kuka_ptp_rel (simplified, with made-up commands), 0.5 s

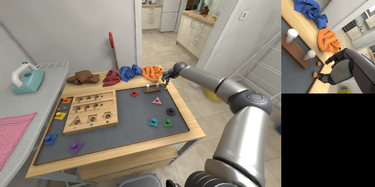R joints 111 57 61 80 -94 -46 28, 622 -300 935, 2 -1 -100, 100 0 2, 19, tips 13 18 105, 13 61 105, 5 36 62, -8 34 55. Torso joints 728. Base. Head -12 47. Camera 129 -20 1401, 67 -15 -73, -21 -98 0

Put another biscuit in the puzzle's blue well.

PTP_REL {A1 -2.74, A2 -0.70, A3 -2.06, A4 -1.38, A5 -1.42, A6 3.71, A7 3.75}
GRIP(19.0)
